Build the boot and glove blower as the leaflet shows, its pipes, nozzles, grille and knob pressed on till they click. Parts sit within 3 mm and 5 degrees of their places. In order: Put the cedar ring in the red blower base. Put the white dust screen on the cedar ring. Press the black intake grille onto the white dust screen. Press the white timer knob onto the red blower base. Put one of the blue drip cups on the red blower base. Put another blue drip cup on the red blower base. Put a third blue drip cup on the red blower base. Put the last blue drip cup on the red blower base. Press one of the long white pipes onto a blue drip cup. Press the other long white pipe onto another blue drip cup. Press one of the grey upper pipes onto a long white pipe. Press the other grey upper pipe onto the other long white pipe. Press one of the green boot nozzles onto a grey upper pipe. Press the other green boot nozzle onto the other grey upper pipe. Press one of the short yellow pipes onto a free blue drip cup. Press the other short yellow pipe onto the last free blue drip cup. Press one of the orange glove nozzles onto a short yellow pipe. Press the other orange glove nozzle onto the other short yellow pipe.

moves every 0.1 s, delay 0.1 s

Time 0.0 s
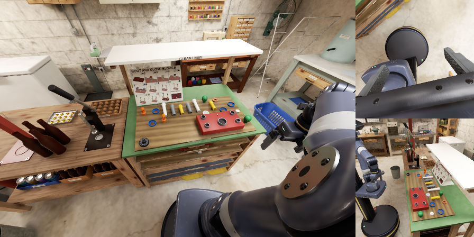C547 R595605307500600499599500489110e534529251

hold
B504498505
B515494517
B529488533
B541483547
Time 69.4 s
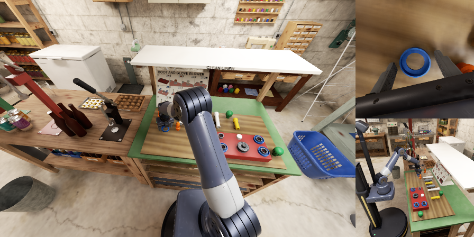C547 R477674386493599516592501539076e509561318

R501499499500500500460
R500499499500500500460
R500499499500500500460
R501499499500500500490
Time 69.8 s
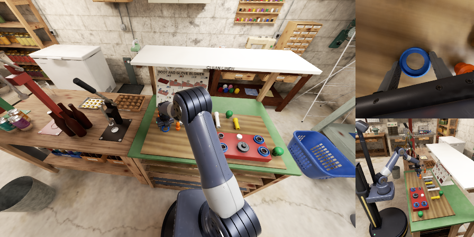C547 R477674386493599515592501539057e509561318

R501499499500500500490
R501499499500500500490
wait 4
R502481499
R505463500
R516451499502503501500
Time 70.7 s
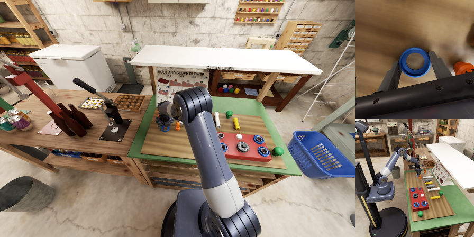C547 R477673386493599515592500539057e510559317

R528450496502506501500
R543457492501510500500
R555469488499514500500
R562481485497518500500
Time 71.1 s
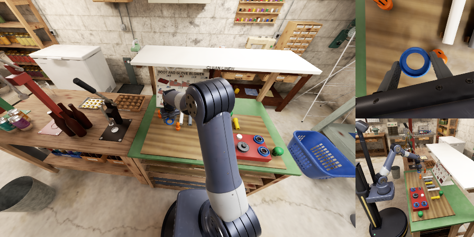C547 R488651385494598518595500531058e519547307

R564489483496520499500
R564495482496521499500
R566497481497522499500
R564500481498522499500
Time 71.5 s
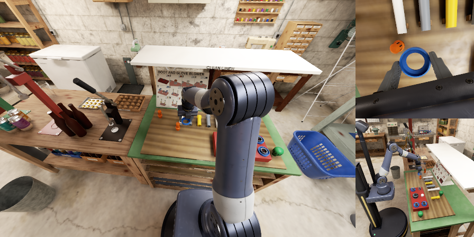C547 R516645378498599515600501502057e531540299

R565502479499523499500
R565504479500524499500
R564505479501523499500
R560507480502522498500
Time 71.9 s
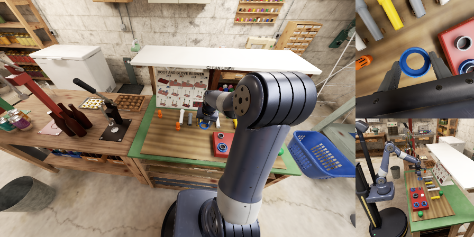C547 R543646369503599513595501468057e540536293

R553510481502520498500
R538516486502514498500
R522519492501508499500
R510513496500504499500
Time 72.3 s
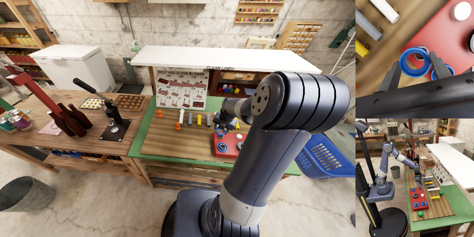C547 R565650361509599514582501443057e547535291

hold
hold
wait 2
R500500500
R500500501
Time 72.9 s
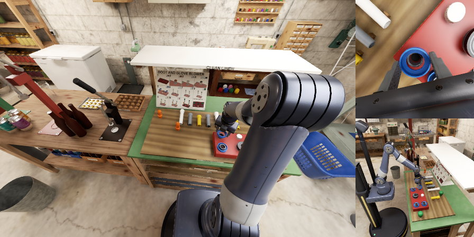C547 R568654360510599514580500440057e548536293

hold
R500500500
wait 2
R499502499
R499504499499500500500
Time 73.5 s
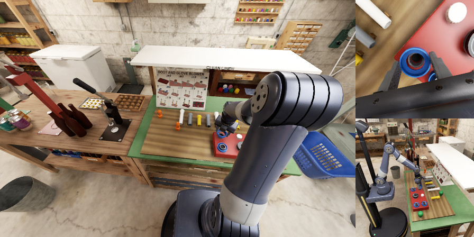C547 R568654361510599514580500440057e548537293

R499505499
R500505499
R500506499
R500505499
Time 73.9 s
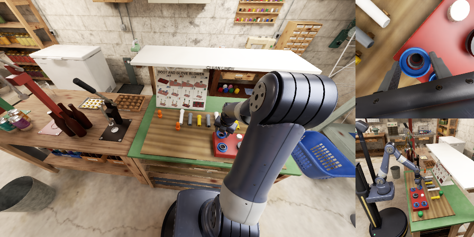C547 R567656360510599513580500440057e548537295

R500504500
R500504500
hold
R500501499
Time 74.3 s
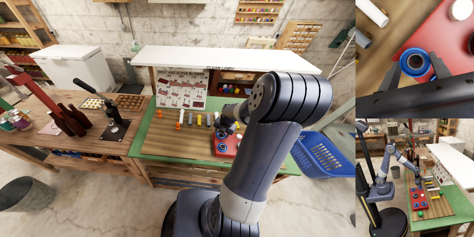C547 R567658360510599513580499440057e548538296

hold
hold
R500503499
R500506499
R501506500
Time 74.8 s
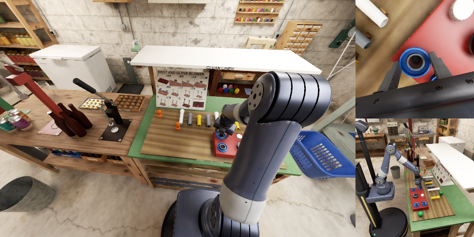C547 R567659360510599513580500440057e548538297

R501504500500500500513
hold
R500500499
hold
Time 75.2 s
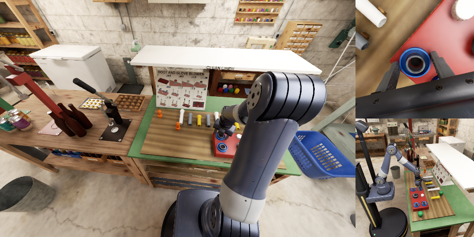C547 R567661360510599513580499440067e549539298

hold
hold
R499484499
R499470500499499501474
R501474512493495502500
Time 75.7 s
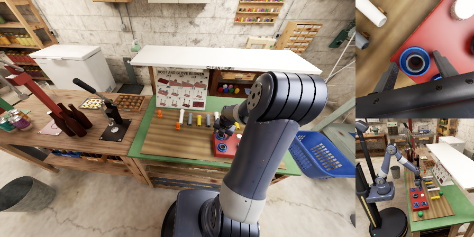C547 R567661360510599512580499440070e548538296

R504485527487491502500
R506495535485488503500
R507500537485487504500
R507503537486486505500
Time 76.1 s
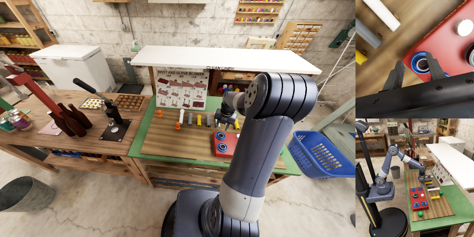C547 R568651370506600498587494450044e550542303

R506504536488486506500
R506505535491487506500
R506506533493488506500
R506508531495488505500
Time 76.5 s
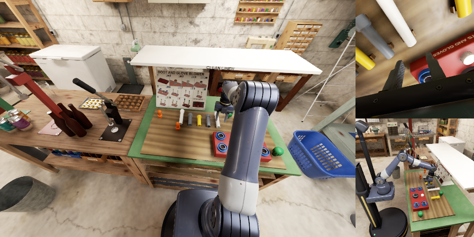C547 R571653386500598480595494471044e554559322

R505511527498489505500
R503516516499492503500
R502519505500496501500
R500512499
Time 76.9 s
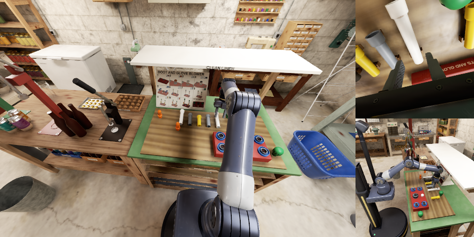C547 R573657396497597474599500485044e557575333

hold
hold
hold
R500509497
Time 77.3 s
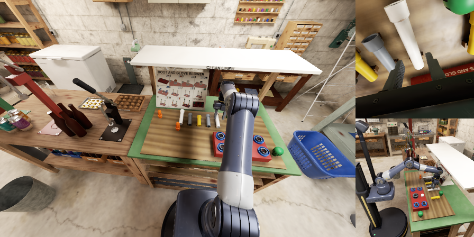C547 R573662397497597474599500487044e557576334

R499519494500499500500
R499522492
R499520492
R499516494
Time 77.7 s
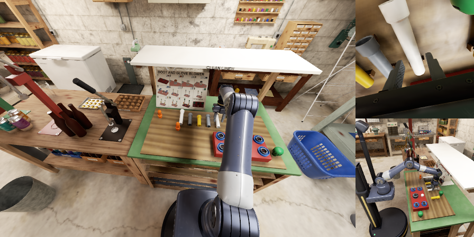C547 R573667395497596474599500488044e557577334

R500511497
R500505498
hold
R500499499
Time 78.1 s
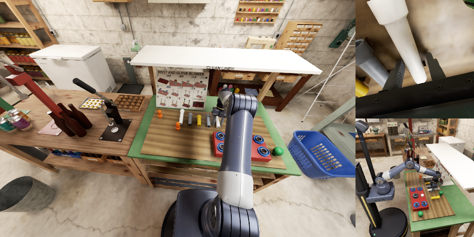C547 R573674394497597474599500488044e557578335

R500499499500500500460
R500499499500500500460
R500499499500500500460
hold
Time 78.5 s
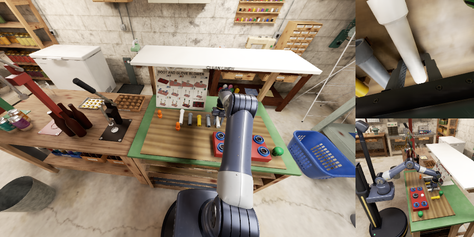C547 R573674393497597474599500488032e557578335

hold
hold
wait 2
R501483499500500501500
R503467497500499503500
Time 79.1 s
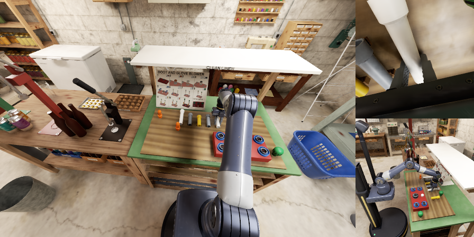C547 R573674393497596474599500488025e557578335

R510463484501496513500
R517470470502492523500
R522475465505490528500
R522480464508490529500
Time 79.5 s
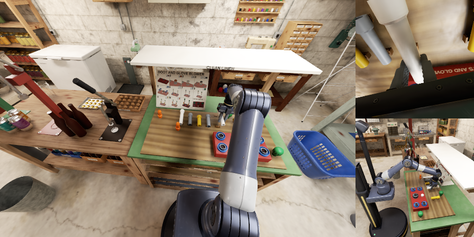C547 R577660387481595475598519495025e563569328

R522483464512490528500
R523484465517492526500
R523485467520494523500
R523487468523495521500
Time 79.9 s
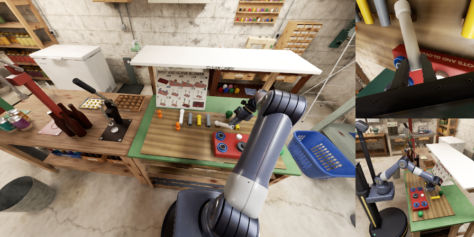C547 R586652372446583486582556515014e577563317

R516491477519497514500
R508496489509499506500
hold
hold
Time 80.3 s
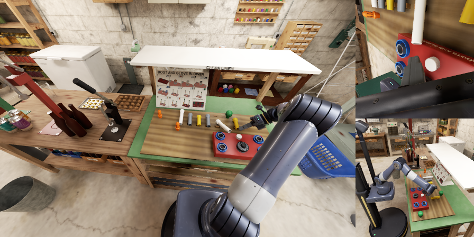C547 R593648363429571504567565535000e586561308

R494499505495498493540
R489499511490496485540
R484500517487496478540
R483501520486497473536
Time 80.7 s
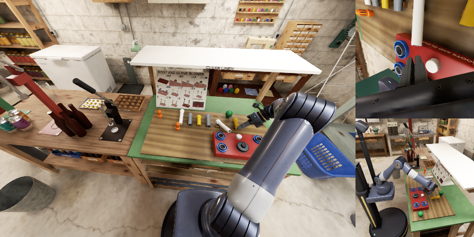C547 R591648365437578496573561532009e582560310

R482500523488497470500
R483500524491498469500
R484502523494499469500
R487506519497500472500
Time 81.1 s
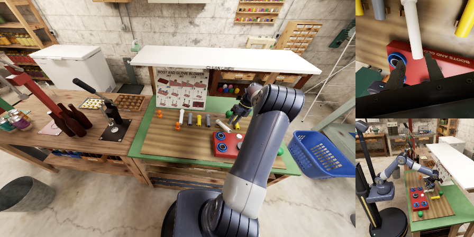C547 R585649374470593479590534527040e566558317

R491513511499500480500
R496518503500499489500
R500513499
hold
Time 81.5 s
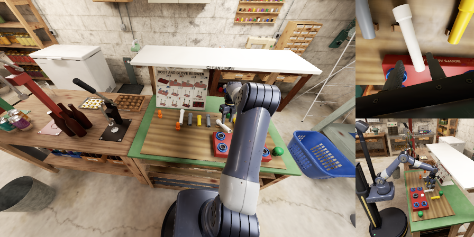C547 R580653381505597475596502526045e557559322

hold
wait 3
R500499498
hold
hold
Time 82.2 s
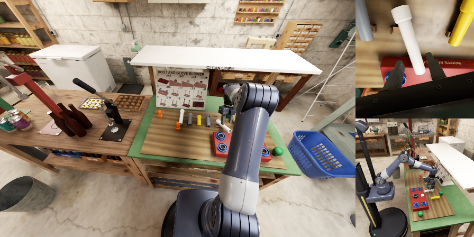C547 R580655381507597475596500527045e556559322

hold
R501509496
R501518494499500499500
R501521493
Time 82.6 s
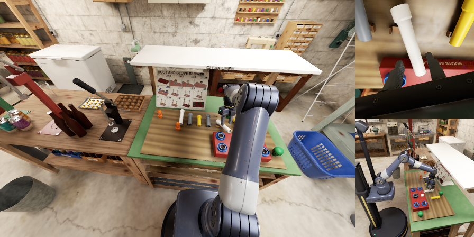C547 R580657380507597475596500527045e557560322

R501519494
R502516495
R501511496
hold
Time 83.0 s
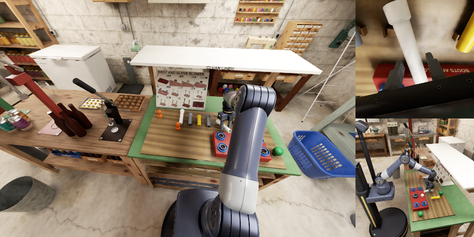C547 R581666378507596474596500527045e557562325

R500500498
R500499499500500500460
R501499499500500500460
R500499499500500500460
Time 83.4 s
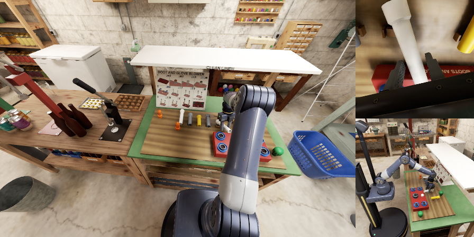C547 R581667378507596474596500527038e557562325

R500499499500500500467
hold
hold
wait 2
R500483498
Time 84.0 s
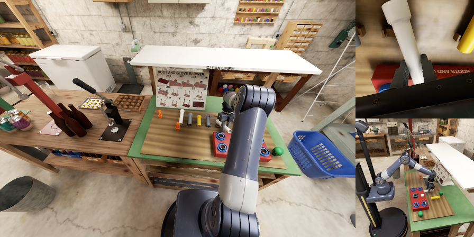C547 R581667378508596474596500527026e557563325

R501468496501500503500
R505468489502499513500
R510477481503498524500
R513483477507498529500
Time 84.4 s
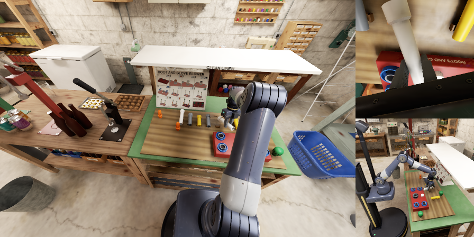C547 R582656374495597476595512528026e559557320

R513487477510498530500
R513488479514498528500
R514489479517499527500
R514489480519500524500
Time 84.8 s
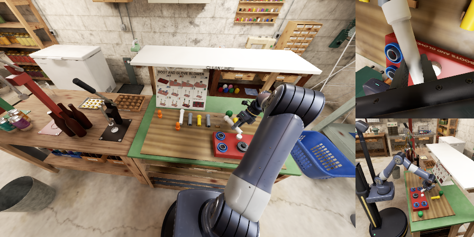C547 R588650365455589492581545537026e572554310

R515489481521501522500
R515489482524502520500
R516489482525504517500
R517489483526506514500
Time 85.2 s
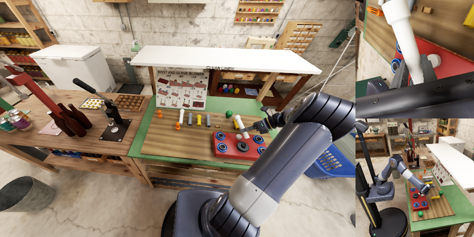C547 R594646357429567520566554553026e585554301

R518490483527508513500
R519491484528510510500
R520491484528511507500
R520491483527513505500
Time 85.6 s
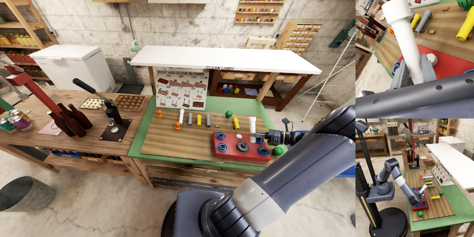C547 R602642350425539553566540564026e595556291

R521492483527515503500
R522493483526517500500
R522494483524518498500
R521497483521518497500
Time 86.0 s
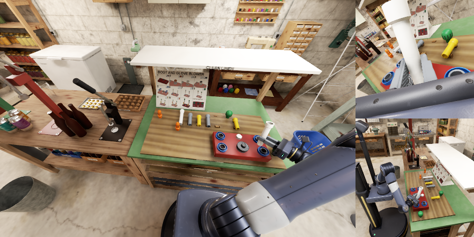C547 R612638343440510579580517558026e603560282

R519501485518518497500
R513508489512513497500
R507514494507508498500
R502510498
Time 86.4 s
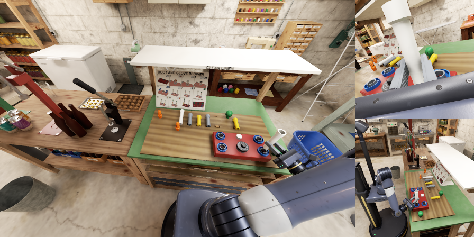C547 R619640337460492591591501541026e610566276

R500504499
R499500500
hold
hold
hold
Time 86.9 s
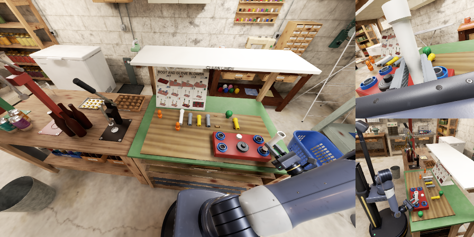C547 R620642337461491592592500539026e612568275

hold
R499500501
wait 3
R500503499
R500506498
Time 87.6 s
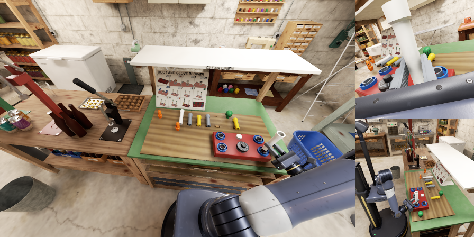C547 R620642337461491592592500539026e612568276

R500507498
R500506499
R499505500
R499505500
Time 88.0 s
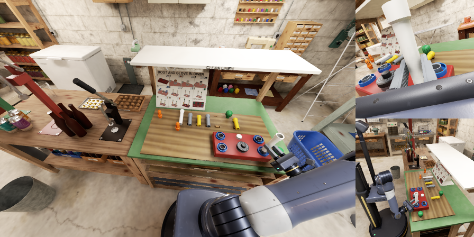C547 R620646336461491592592500539026e614571276

R499506500
R500507500
hold
R499501501
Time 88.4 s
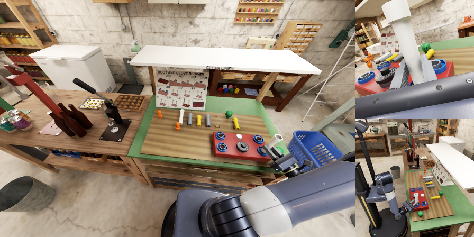C547 R620648336461491592592500539026e615573276

hold
hold
R499504500
R499509500
R500511500
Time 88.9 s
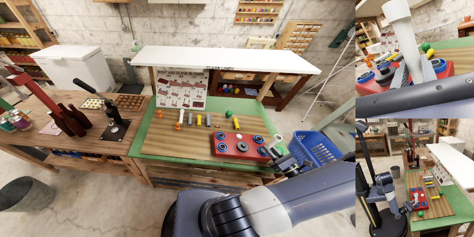C547 R620649336461491592592500539026e616574276

R500511501
R499512501
R500509501
R500500500
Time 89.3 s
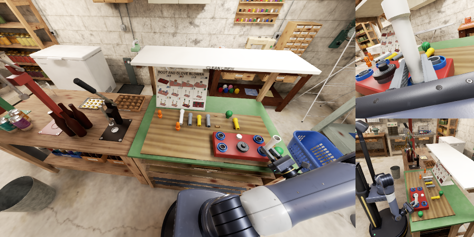C547 R620652336461489591592500539027e618577277

R500493500
R500492500
hold
hold
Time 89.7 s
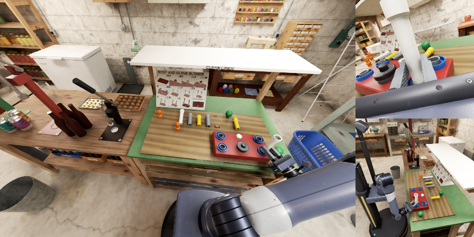C547 R620650336461491592592500539026e616575276

hold
R499498500
R499497500
R499497500
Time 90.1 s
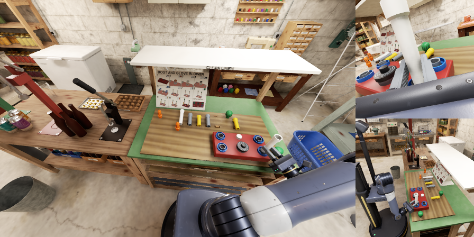C547 R620650336461491592592500539026e616574276

hold
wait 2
R500498500
R500496500
R499491500
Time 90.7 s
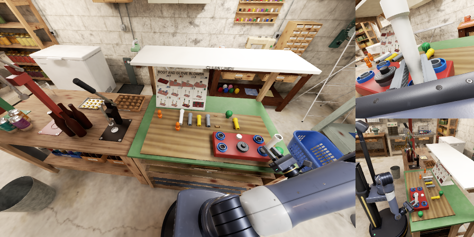C547 R620649336461491592592500539026e615574276

R499489500
R499495500
R499503500
R499507500
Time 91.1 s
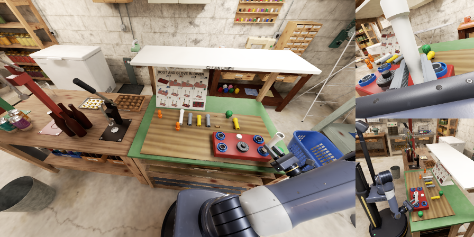C547 R620646336461491592592500539026e614571276

R500507500
R500504500
hold
R499500500
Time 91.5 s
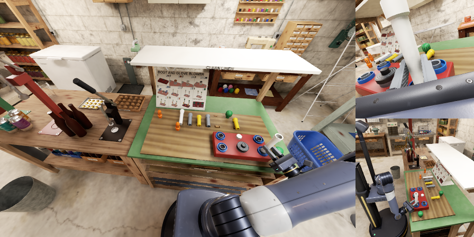C547 R620648336461491592592500539026e615573276

hold
R499500500
R500504500
R500509500
R499512500
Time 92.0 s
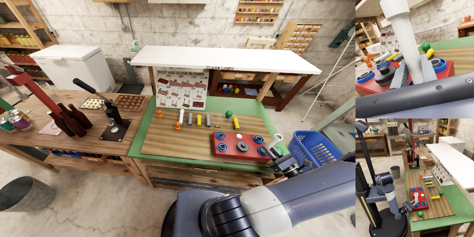C547 R620649336461491592592500539026e616574276

R499512500
R499509500
R500507500
R500499500
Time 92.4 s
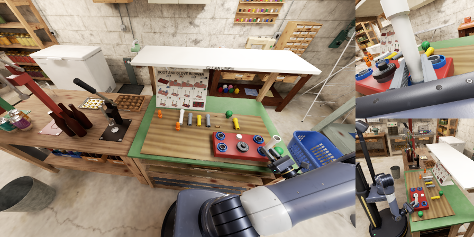C547 R620652336461489591592500539026e618577277

R500492500
R500491500
hold
R499498500
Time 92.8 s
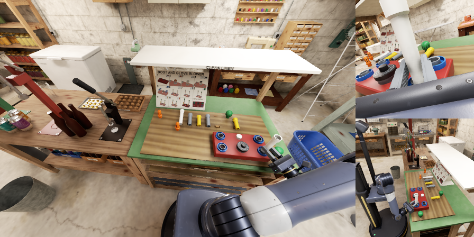C547 R620650336461491592592500539026e616575276

hold
hold
R499498500
R500497500
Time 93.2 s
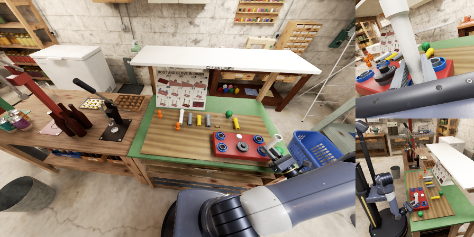C547 R620650336461491592592500539026e616574276

hold
hold
R499499500
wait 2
R499498500
R499496500
